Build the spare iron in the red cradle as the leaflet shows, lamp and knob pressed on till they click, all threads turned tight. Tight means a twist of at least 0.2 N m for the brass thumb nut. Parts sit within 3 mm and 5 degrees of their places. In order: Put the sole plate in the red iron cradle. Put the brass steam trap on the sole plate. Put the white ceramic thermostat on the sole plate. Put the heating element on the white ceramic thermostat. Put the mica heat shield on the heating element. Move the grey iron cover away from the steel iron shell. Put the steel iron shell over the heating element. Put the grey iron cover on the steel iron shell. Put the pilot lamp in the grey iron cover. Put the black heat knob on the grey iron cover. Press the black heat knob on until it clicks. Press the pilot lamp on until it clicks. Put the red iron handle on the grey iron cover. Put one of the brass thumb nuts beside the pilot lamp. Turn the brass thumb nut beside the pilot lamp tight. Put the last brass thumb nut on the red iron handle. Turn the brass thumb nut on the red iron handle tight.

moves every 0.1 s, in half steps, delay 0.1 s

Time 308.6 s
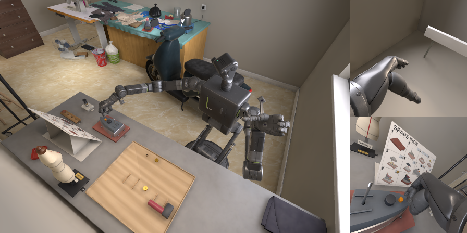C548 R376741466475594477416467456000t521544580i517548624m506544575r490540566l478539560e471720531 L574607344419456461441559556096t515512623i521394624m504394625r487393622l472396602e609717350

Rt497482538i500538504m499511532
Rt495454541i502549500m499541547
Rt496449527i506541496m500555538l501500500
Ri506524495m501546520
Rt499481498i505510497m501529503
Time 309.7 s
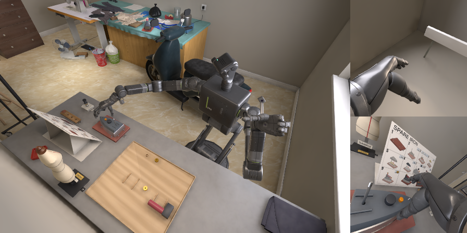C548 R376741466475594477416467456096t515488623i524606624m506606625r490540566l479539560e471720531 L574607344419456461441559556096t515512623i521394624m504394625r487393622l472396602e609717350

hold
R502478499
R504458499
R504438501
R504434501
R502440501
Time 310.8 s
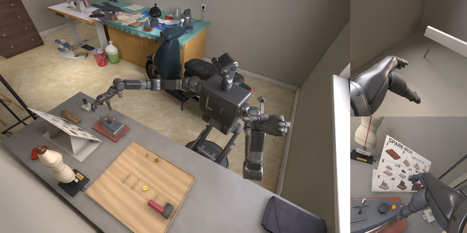C548 R376726466475594477416467456096t515488623i524606624m506606625r490540566l479539560e468715529 L574607344419456461441559556096t515512623i521394624m504394625r487393622l472396602e609718350

B500500505
B500500514
B500500526
B500500536
B500500546
B500499555
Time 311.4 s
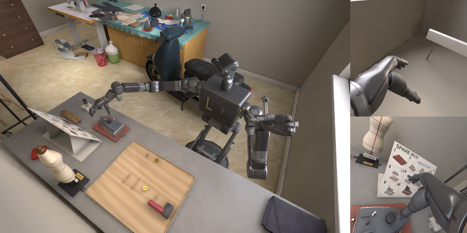C548 R377726452477594475419467451096t515488623i524606624m506606625r490540566l479539560e465715521 L583607343422456456438559552096t515512623i521394624m504394625r487393622l472396602e617718352

B500499562
R502496501 B501499568
B501500574
B500500579
B500500583
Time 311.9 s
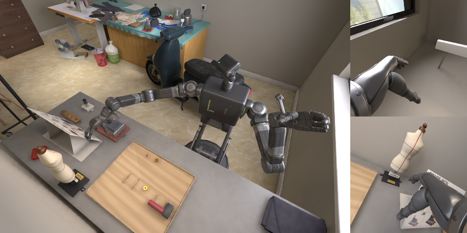C548 R386726404483594470432467434096t515488623i524606624m506606625r490540566l479539560e456715492 L612607345434456439428559536096t515512623i521394624m504394625r487393622l472396602e643718362

B500499584
B501499584
B500499582
B500500579
B500500576
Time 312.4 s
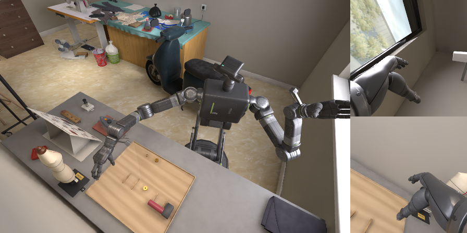C548 R415726347493594467455467417096t515488623i524606624m506606625r490540566l479539560e456715452 L648607358455456422420559513096t515512623i521394624m504394625r487393622l472396602e673718383

B501499570
B501499562
B500500555
B500500546
B500500537
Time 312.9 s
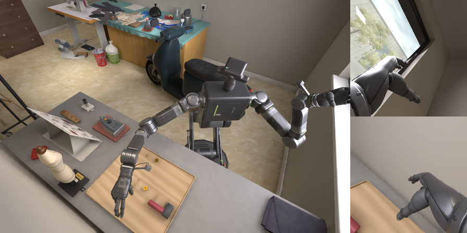C548 R450726308501594466477467408096t515488623i524606624m506606625r490540566l479539560e465715420 L674607375475456414419559493096t515512623i521394624m504394625r487393622l472396602e692718406

B500500527
B500500516
hold
hold
hold
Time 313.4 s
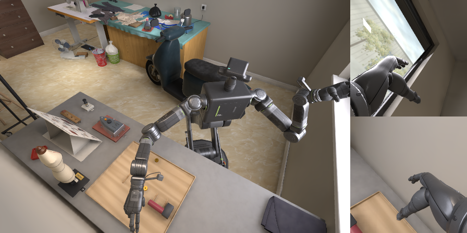C548 R465726297504594466485467407096t515488623i524606624m506606625r490540566l479539560e470715409 L682607383483456412420559486096t515512623i521394624m504394625r487393622l472396602e697717415

hold
hold
R511506509508504498500t500505501i500493501m500496500
R519518515516510498500t500510501i500488501m500490500
R529528521526514495500t500513501i500486501m500488500
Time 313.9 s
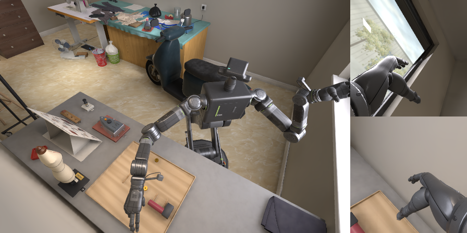C548 R466727298504595469483470406096t515489623i524602625m506604625r490540566l479539560e469715409 L681607383482456412420559487096t515512623i521394624m504394625r487393622l472396602e697718415

R534534524529516494500t500512501i500488500m500488500
R537538527533518493500i500488500m500488500
R537542529533518493500i500489500m500488500
R537540529535518492500t500502498i500488500m500488500
R537542529535518492500t500507499i500495500m500488500
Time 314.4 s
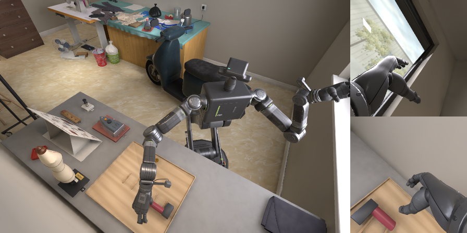C548 R474737305507600494468496405064t515504625i524582625m506585625r490540566l479539560e472716406 L682607383482456412420559487096t515512623i521394624m504394625r487393622l472396602e697718415

R535542528535518492500t500510500i500495500m500495500
R535544528533518493500t500511500i500497500m500495500
R535546528531518493500t500500499i500499500m500499500
R533550528531516493500t500503499i500496499m500495499r500500499l500500499
R527552521526512495500t500501500i500499500m500499500r500500499
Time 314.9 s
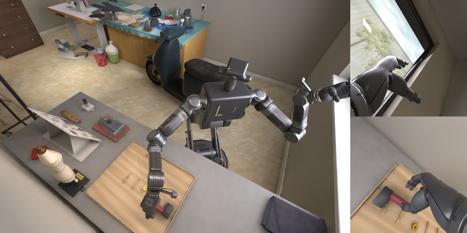C548 R482748313514597520454525415047t515513624i524576626m506575625r490540566l479539560e478718400 L682607383482456412420559487096t515512623i521394624m504394625r487393622l472396602e697717415

R516546514515508496500t500506500r500501500
R509530508508504498500t500505500r500500501
Rt500506500i500497500m500497500r500500499
Rt500501500i500499500m500501500r500499500
Rt500501500i500501500m500501500r499500500l500500501
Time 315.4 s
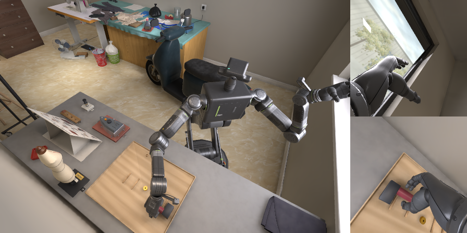C548 R485756315518594529451534420038t515519624i524573625m506573625r490540566l479539559e482720397 L682607383482456412420559487096t515512623i521394624m504394625r487393622l472396602e697717415

Ri500502500m500502500r500500501
Ri500501500
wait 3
R500514500
R498532501
R498542501
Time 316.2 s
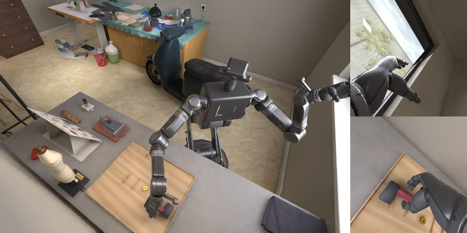C548 R485757315518594529451534420040t515520624i524574625m506575625r490540566l478539560e482720398 L682607383482456412420559487096t515512623i521394624m504394625r487393622l472396602e697717415

R498536501
R501528502
R501518502
R501508502
hold
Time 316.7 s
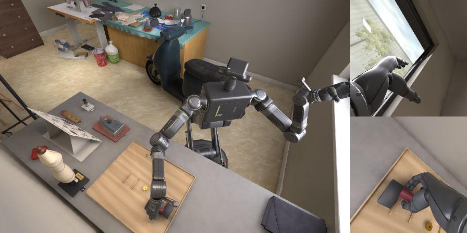C548 R485766315518594529451534420040t515520624i524574625m506575625r490540566l478539560e483724398 L682607383482456412420559487096t515512623i521394624m504394625r487393622l472396602e697717415

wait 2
Rt500502500i500498500m500497500
Rt500504500i500495500m500495500
Rt500504500
Rt500504500i500495500m500495500
Rt500503500i500495500m500495500
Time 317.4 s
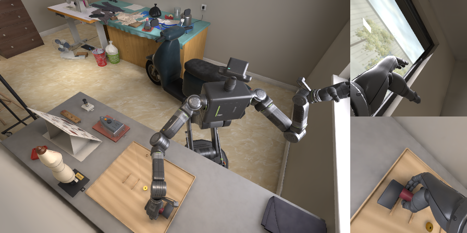C548 R485767315518594529451534420032t515523624i524570625m506570625r490540566l478539560e483724399 L682607383482456412420559487096t515512623i521394624m504394625r487393622l472396602e697718415

Rt499500500i500495500m500495500
Ri500499500m500499500
Rt501512497i499495498m500495498r500500498l501500498
Rt502525493i499490497m500491496r500500497l501500497
Rt503532489i498486495m499487494
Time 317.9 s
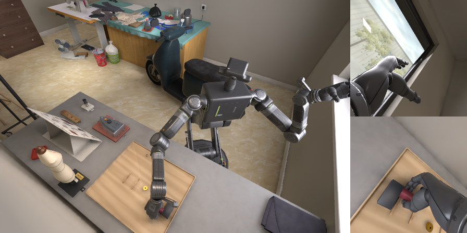C548 R485767315518594529451534420027t515524624i523567625m506567625r490540565l479539559e483724399 L682607383482456412420559487096t515512623i521394624m504394625r487393622l472396602e697717415

Rt503529490m499487494r500500497l501500497
Rt503529490i498484495m499485494r500500497
Rl501500498
Rr500500497l500500498
Rt503530489l500500498
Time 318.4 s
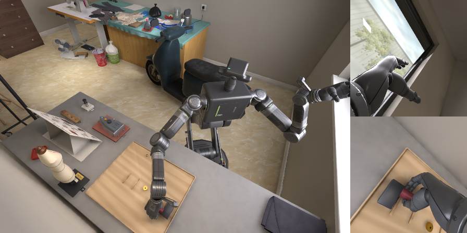C548 R485767315518594529451534420025t515526624i524566625m506566625r490540561l479539555e483724399 L682607383482456412420559487096t515512623i521394624m504394625r487393622l472396602e697717415

hold
R502488501498500501500r500501497l500501498
R502472501496500501500
R501444502488496501500
R498416501478490502500
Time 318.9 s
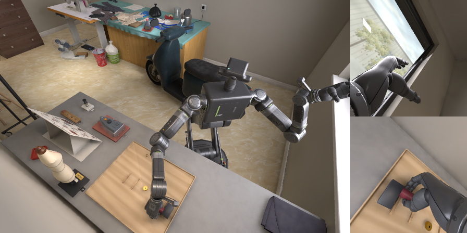C548 R485764315517594528451533419025t515526624i524566625m506566625r490540557l479540552e482723399 L682607383482456412420559487096t515512623i521394624m504394625r487393622l472396602e697717415

R496398501470486504500r499501499l500501499e459476530
R496388499466484504500
R496384499464484504500
R496382499461484503500r500502499l500501499
R496386499463484502500
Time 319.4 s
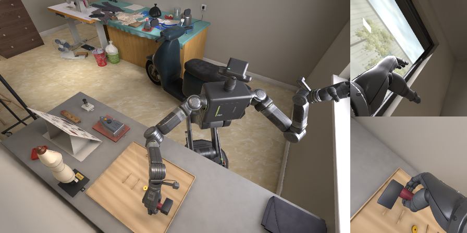C548 R483739313512599504461508408025t515526624i524566625m506566625r490541557l478541551e473718406 L682607383482456412420559487096t515512623i521394624m504394625r487393622l472396602e697717415

R494384500461482503500
R496384499462482505500
R496382499462484505500
R496384499463484502500
R494384500461482503500
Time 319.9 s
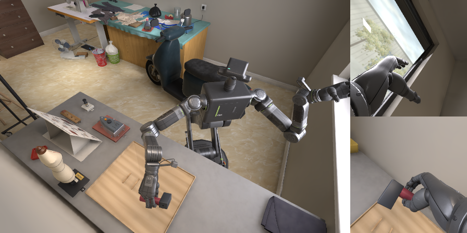C548 R482711311511596474475477406025t515526624i524566625m506566625r490543556l478542551e467713411 L682607383482456412420559487096t515512623i521394624m504394625r487393622l472396602e697718415

R494386500462482505500e487480514
R494392502464484504500
R496402501468486503500
R498422501473490501500
R500448500482494501500
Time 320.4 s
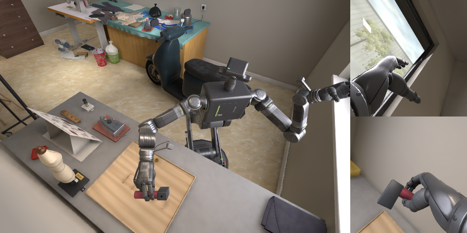C548 R480685310514584448488449415025t515526624i524566625m506566625r490543556l478542551e465708414 L681607383482456412420559487096t515512623i521394624m504394625r487393622l472396602e697718415

R500474500492496500500
R501490502
hold
hold
hold
hold
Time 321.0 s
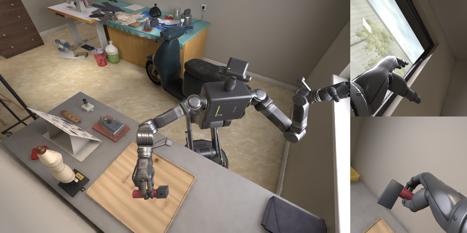C548 R480681309515582444490445417025t515526624i524566625m506566625r490543556l478542551e465708413 L681607383482456412420559487096t515512623i521394624m504394625r487393622l472396602e697718415

R503498503
hold
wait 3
B500500495
B500500485
B500500474
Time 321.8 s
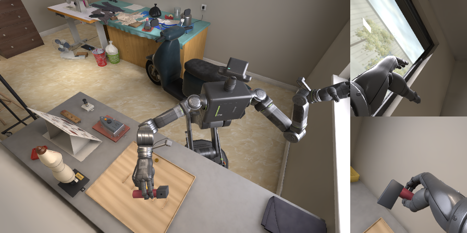C548 R480681310515582444490445417025t515526624i524566625m506566625r490543556l478542551e465708414 L681607383482456412420559487096t515512623i521394624m504394625r487393622l472396602e697718414

B500500463
B500500453
B500500444
B500500437
B500501430
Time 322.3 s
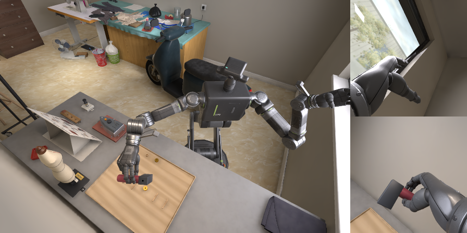C548 R458681326507582443479445419025t515526624i524566625m506566625r490543556l478542551e458708431 L668607370470456415419559498096t515512623i521394624m504394625r487393622l472396602e688718400

B500501425
B500500420
B500500417
B499500416
B499500417
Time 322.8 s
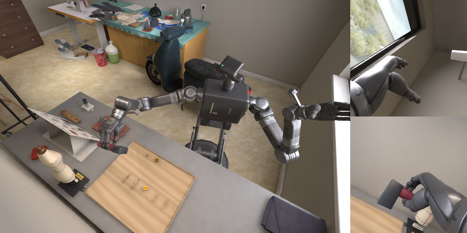C548 R423681368491582443457445428025t515526624i524566625m506566625r490543556l478542551e452708469 L637607352448456427422559520096t515512623i521394624m504394625r487393622l472396602e665718375

B500500420
B500501421
B500501428
B500500433
B500500441
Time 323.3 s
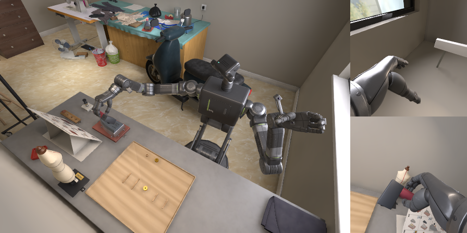C548 R401681419475582448439445443025t515526624i524566625m506566625r490543556l478542551e457708508 L602607344429456445431559542096t515512623i521394624m504394625r487393622l472396602e634718358

B500500449
B500500458
B500500469
B500500480
B500500490
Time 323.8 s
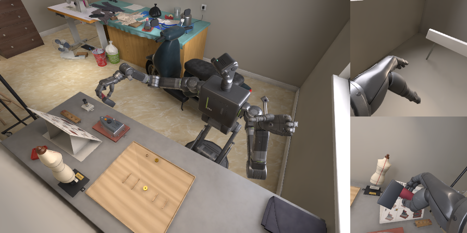C548 R394681453466581453430445455025t515526624i524566625m506566625r490543556l478542551e466708530 L579607343421456458439559553096t515512623i521394624m504394625r487393622l472396602e614718351

hold
hold
hold
hold
hold
Re498514486
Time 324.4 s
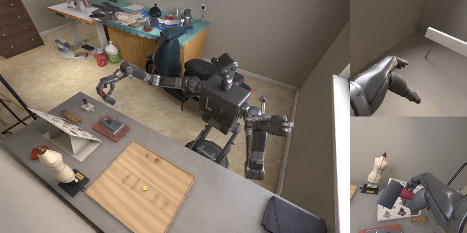C548 R394681456466582454429445456025t515526624i524566625m506566625r490543556l478542551e467708532 L577607343420456459440559554096t515512623i521394624m504394625r487393622l472396602e612718351

Re496528470
Re494536456
Re492532448
Re495528454
hold
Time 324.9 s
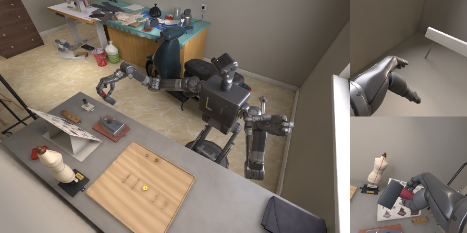C548 R394681456466581453429445456025t515526624i524566625m506566625r490543556l478542551e465714525 L577607344420456459440559554096t515512623i521394624m504394625r487393622l472396602e612718351

hold
hold
R502512501496496507500
R499528502490492515500
R497546505484488525500
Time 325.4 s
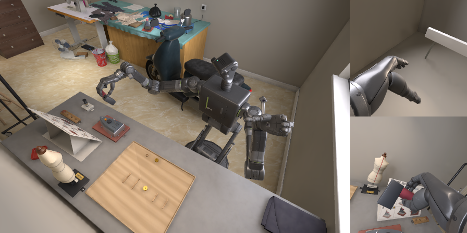C548 R394682456465581453430443456025t515526624i524566625m506566625r490543556l478542551e466717522 L577607344420456459440559554096t515512623i521394624m504394625r487393622l472396602e612718351

R496554509482484530500
R494560510480484533500
R494562510480484533500
R494564508480484533500t504530489
R492564509480484533500
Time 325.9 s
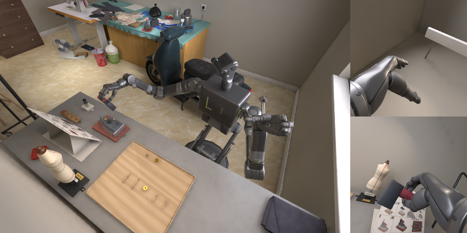C548 R392695457454562437452423459025t515526624i524566625m506566625r490543556l478542551e476735525 L577607344420456459440559554096t515512623i521394624m504394625r487393622l472396602e612718351

R492568509480484533500
R492570509482486530500
R495566504486488525500
R498554501490492517500
R502530499
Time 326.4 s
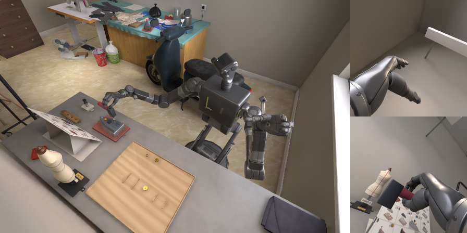C548 R389712459450539422477408468025t516526624i524566625m506566625r490543556l478542551e484749516 L577607344420456459440559554096t515512623i521394624m504394625r487393622l472396602e612718351

hold
R504496501
hold
hold
hold
